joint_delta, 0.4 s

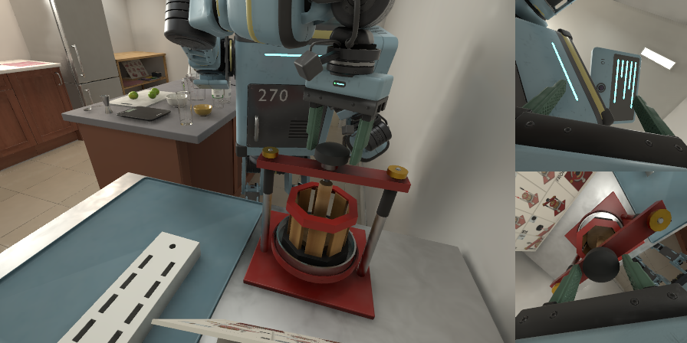R joints 120 4 -98 62 109 -93 103, 525 -2 1164, 0 0 -100, -71 -71 0, 68. L joints -2 12 -10 140 -32 62 -137, 193 113 1235, -18 -58 79, 57 59 56, 110. Torso joints 502. Base. Camera 897 -156 1337, -86 7 -50, 6 100 3

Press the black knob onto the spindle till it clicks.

R525491494477525485487500 L499500500501500500500500 B500500500
